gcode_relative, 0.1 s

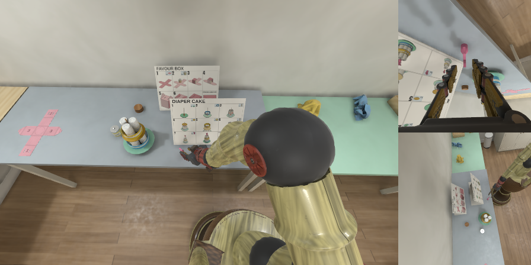R 366 400 977, 28 56 -78, -90 44 -1, 36. Base. Camera 39 218 1781, 50 17 -85, 33 -94 0

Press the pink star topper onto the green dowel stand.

G4 P0
